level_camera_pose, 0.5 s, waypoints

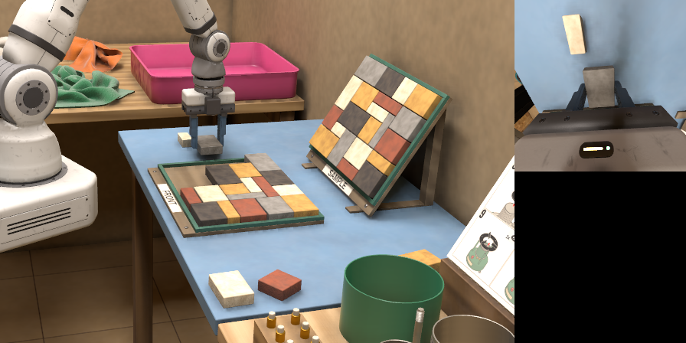R -82 626 1747, 0 100 0, 95 0 32, 50. Camera 661, 2 37 93, 100 -5 0
R479657687500600500595500532050

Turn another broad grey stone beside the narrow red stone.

R479647676500600500580500560041
